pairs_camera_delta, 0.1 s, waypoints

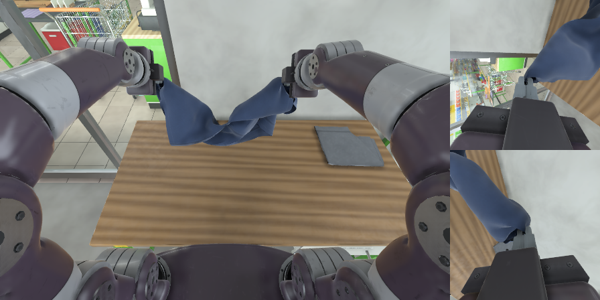R 176 -187 541, 0 -22 98, 0 -98 -22, 4. L -184 -191 534, 0 -23 97, 0 97 23, 5. Base. Head 0 52. Camera 1043, 0 -62 -78

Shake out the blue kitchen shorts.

R: position x=+0 y=+0 z=-1 rotation rx=-0.1 ry=+0.0 rz=+0.1 grip=-1 | L: position x=+0 y=+0 z=+0 rotation rx=-0.1 ry=+0.0 rz=+0.0 grip=-1 | base forward=-1 left=+0 turn_left=+0.0 | head pan=-0.6 tilt=+0.0
